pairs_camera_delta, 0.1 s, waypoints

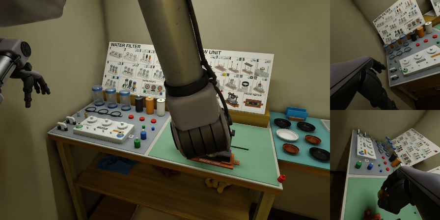R 63 62 838, 0 88 47, -52 -40 75, 20, tips 15 28 124, 22 63 125, 5 61 125, -12 43 56, -28 40 51. L -482 -47 794, -1 88 47, -3 47 -88, 96, tips 15 12 123, 26 -105 124, 5 -106 125, -16 -106 122, -40 -102 103. Base. Camera 569, 1 -88 -47

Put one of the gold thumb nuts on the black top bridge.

R: position x=+20 y=-48 z=-37 rotation rx=-0.3 ry=-15.6 rz=-8.0 grip=-14 thumb thumb_x=+2 thumb_y=+19 thumb_z=-6 index index_x=-1 index_y=-10 index_z=-3 middle middle_x=+0 middle_y=-8 middle_z=-3 ring ring_x=+0 ring_y=-1 ring_z=+0 little little_x=+0 little_y=-1 little_z=+1 | L: position x=+0 y=+0 z=+0 rotation rx=+0.0 ry=+0.0 rz=+0.1
